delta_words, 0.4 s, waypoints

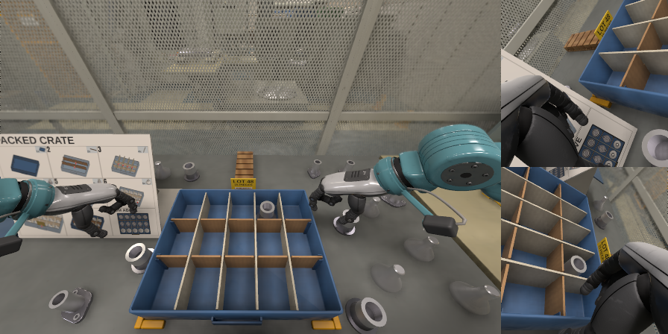R 180 333 218, 0 100 -1, -84 0 54, 31, tips 15 15 124, 15 78 125, 6 43 74. L -315 359 213, 1 100 -1, -50 0 -86, 36, tips 15 -12 125, 15 -82 126, 6 -44 75. Base. Head 0 41. Camera 1349, 0 66 75, 100 0 0

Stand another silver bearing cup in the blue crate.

R right 2 up 1 near 3 tipaway 0 open 1t500500500i500500500m500500500 L right 2 up 2 near 3 tipaway 0t500500500i500500500m500500500 B456468499
